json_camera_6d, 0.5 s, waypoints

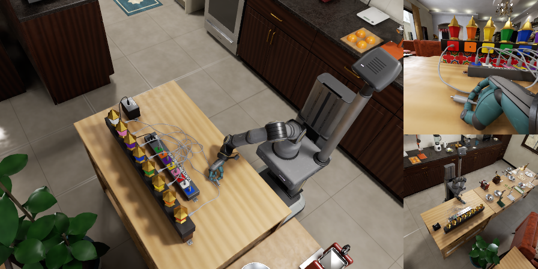R 76 241 1632, 10 98 18, -93 16 -32, 1, tips 15 29 90, 16 49 92, 5 37 56. Base. Camera 1444, 5 -60 -80
{"arm": {"position": [0.076, 0.241, 1.632], "rotation": [0.344, 0.138, -0.929, -0.934, 0.156, -0.323], "gripper": 0.001, "thumb": [0.015, 0.029, 0.090], "index": [0.016, 0.049, 0.092], "middle": [0.005, 0.037, 0.056]}, "base": [0.000, 0.000, 0.000]}

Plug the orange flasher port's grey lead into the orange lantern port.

{"arm": {"position": [0.084, 0.240, 1.634], "rotation": [0.345, 0.136, -0.929, -0.933, 0.156, -0.323], "gripper": 0.011, "thumb": [0.014, 0.022, 0.091], "index": [0.015, 0.056, 0.091], "middle": [0.005, 0.037, 0.062]}, "base": [0.000, 0.000, 0.000]}
